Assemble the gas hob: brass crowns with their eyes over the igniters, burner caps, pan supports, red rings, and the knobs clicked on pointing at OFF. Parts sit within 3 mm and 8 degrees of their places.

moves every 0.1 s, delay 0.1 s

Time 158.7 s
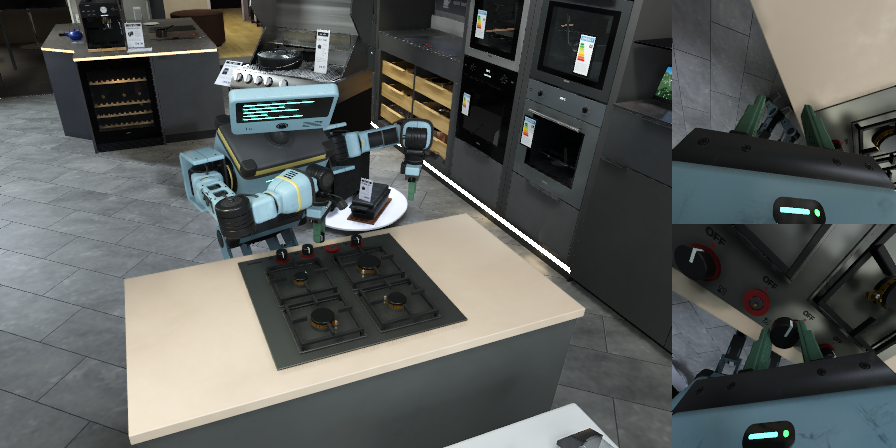C530 R488717614500600500467500406035e431669560 L567706668500600500476500403052e572671742

R523506517500512500500
R514508509500507499500
R505509503500503499500
R501506501
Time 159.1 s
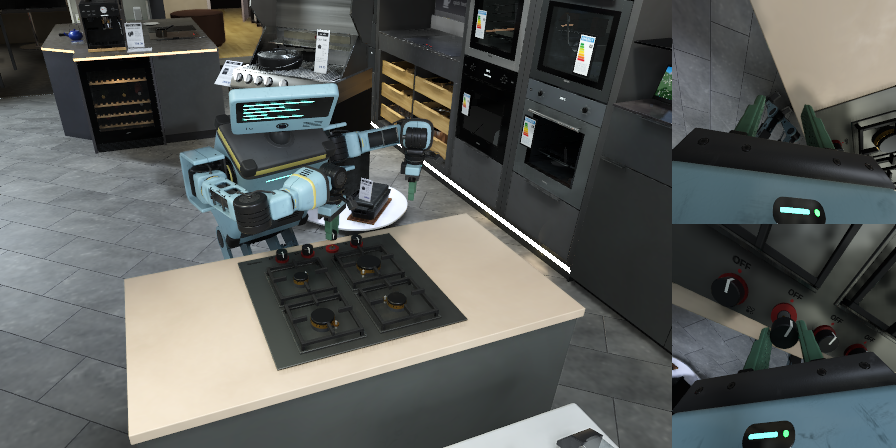C530 R496719620500600500453500412035e442669566 L567706668500600500476500403052e572671742

R500503500
hold
hold
hold
R500504500
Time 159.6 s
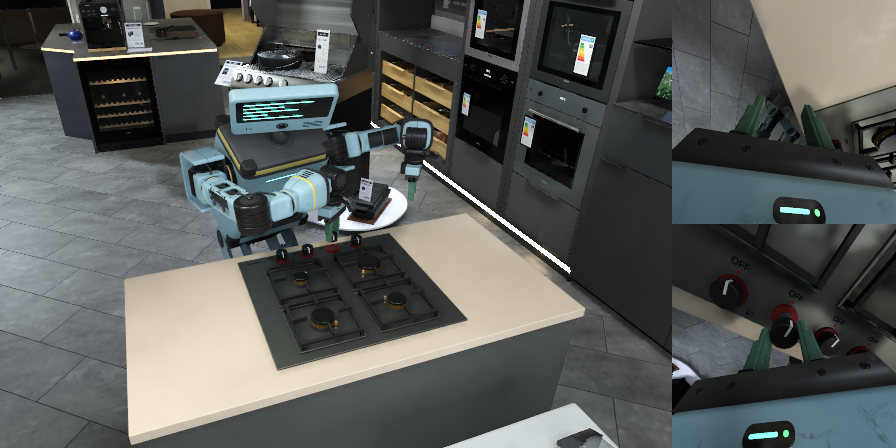C530 R496721620500600500453500412035e442670566 L567706668500600500476500403052e572671742

R501509499
R501512499
R500512499
R500512499
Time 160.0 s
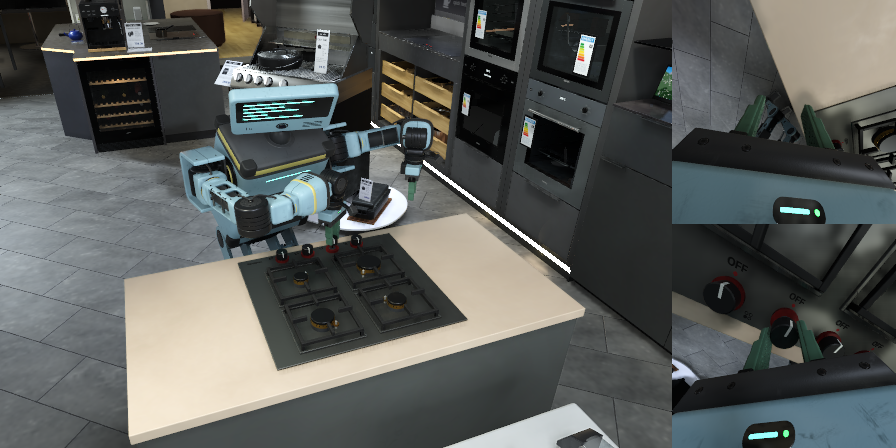C530 R497725620500600500453500412035e442672566 L567706668500600500476500403052e572671742

R500510500
R500507500500501500500
R500503500
hold
